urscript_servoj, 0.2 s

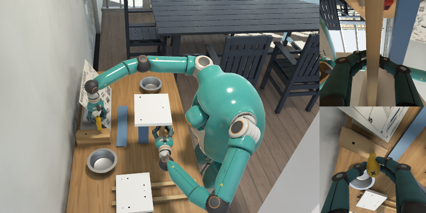R joints 99 39 -89 45 -76 83 4, 632 -215 183, -1 -1 -100, -93 -36 1, 18, tips 0 -18 144, 12 14 145, -12 19 146. L joints 53 57 -64 117 -19 31 -13, 312 -37 232, -19 -98 -2, 98 -19 3, 11, tips 0 14 145, 12 -14 146, -12 -14 146. Torso joints 474. Base. Camera 619 884 1283, -22 -70 -68, -96 27 4
servoj([1.7339, 0.6893, -1.5506, 0.7838, -1.3260, 1.4542, 0.0616]) # right
rq_move(220) # right
set_thumb([0.000, -0.018, 0.144]) # right
set_index([0.012, 0.014, 0.145]) # right
set_middle([-0.012, 0.019, 0.146]) # right
servoj([0.9292, 0.9862, -1.1148, 2.0470, -0.3397, 0.5494, -0.2277]) # left
rq_move(233) # left
set_thumb([0.000, 0.014, 0.145]) # left
set_index([0.012, -0.014, 0.146]) # left
set_middle([-0.012, -0.014, 0.146]) # left
set_torso([0.474])
set_base([0.000, 0.000, 0.0000])

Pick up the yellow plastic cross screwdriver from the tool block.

servoj([1.7598, 0.6991, -1.5445, 0.7856, -1.3201, 1.4830, 0.0612]) # right
rq_move(249) # right
set_thumb([0.000, 0.015, 0.124]) # right
set_index([0.012, -0.011, 0.133]) # right
set_middle([-0.012, -0.011, 0.132]) # right
servoj([0.9292, 0.9880, -1.1148, 2.0494, -0.3406, 0.5469, -0.2282]) # left
rq_move(254) # left
set_thumb([0.000, -0.022, 0.121]) # left
set_index([0.012, 0.016, 0.130]) # left
set_middle([-0.012, 0.014, 0.132]) # left
set_base([0.000, 0.000, -0.0001])
